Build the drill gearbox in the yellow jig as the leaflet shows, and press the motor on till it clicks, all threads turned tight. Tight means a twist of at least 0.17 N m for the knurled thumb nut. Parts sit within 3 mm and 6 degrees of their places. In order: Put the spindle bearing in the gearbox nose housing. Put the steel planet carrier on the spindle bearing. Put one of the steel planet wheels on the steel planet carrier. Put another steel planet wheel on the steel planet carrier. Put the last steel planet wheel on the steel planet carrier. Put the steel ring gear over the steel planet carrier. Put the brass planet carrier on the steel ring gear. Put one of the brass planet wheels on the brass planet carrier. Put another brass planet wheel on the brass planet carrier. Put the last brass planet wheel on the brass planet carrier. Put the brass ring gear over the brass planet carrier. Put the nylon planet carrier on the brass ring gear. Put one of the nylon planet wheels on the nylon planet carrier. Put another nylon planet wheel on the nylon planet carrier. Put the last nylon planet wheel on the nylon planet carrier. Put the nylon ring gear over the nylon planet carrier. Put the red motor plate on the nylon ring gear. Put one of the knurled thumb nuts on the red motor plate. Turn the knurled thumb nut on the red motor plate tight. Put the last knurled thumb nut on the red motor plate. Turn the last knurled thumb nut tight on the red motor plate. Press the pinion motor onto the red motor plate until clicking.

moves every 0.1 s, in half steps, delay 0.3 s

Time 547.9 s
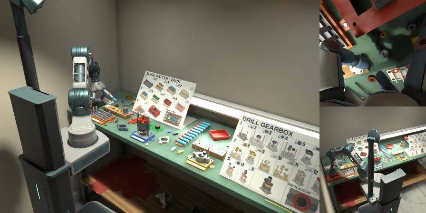C525 R396693673517598493538500593024t500479627i624500638m500521627r376500638e387592616

R502512498
R505506497
R511502494
R516498493
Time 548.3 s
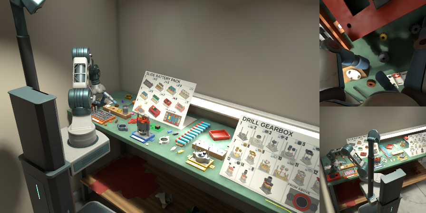C525 R396697673517598493538500593024t500479627i624500638m500521627r376500638e387593618

R520498489
R521500487
R523500488
R522500490
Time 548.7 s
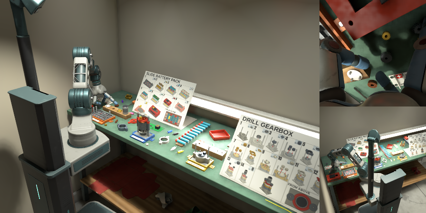C525 R398698672517598493538500593024t500479627i624500638m500521627r376500638e388593617

R520500489
hold
R502498498
R497494504
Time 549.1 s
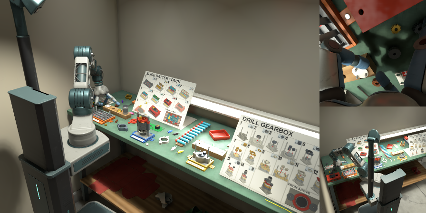C525 R403698670516598493538500593024t500479627i624500638m500521627r376500638e390592616

R493488503
R494482501
R496478501e492496490
R498472502e492494488
